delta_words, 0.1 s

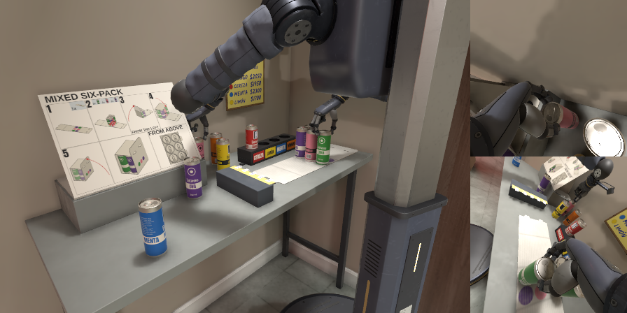R 359 313 1159, 0 100 0, -99 0 -14, 45, tips 15 15 124, 23 76 125, 6 75 125, -10 43 56, -22 42 51. L -165 311 1126, 0 100 0, 100 0 -1, 48, tips 15 -14 125, 24 -77 125, 6 -78 126, -10 -40 66, -22 -39 60. Base. Camera 1254, -1 33 94, 100 3 0

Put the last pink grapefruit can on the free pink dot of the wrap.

R left 1 down 5 away 2 tipaway 0 close 15t502526495i499486498m499489497r500500501l500500500 L right 1 down 10 close 14t500497500i499502500m500503499r500500500l500500500 B500500500
